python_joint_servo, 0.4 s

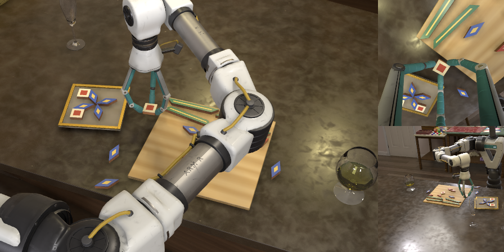R joints 102 22 -81 76 -91 100 41, 623 -19 879, -1 -1 -100, -97 -23 1, 33, tips 0 -21 199, 21 11 199, -20 10 199. Torso joints 212. Base. Camera -238 -502 1820, 64 28 -72, 40 -92 0
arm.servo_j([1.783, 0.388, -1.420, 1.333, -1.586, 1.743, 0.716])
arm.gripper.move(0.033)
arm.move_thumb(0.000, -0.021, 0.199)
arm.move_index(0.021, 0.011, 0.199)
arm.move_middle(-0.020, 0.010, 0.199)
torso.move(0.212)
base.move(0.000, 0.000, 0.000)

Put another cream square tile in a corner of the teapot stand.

arm.servo_j([1.795, 0.116, -1.432, 1.032, -1.611, 1.711, 0.620])
arm.gripper.move(0.018)
arm.move_index(0.017, 0.009, 0.198)
arm.move_middle(-0.015, 0.009, 0.198)
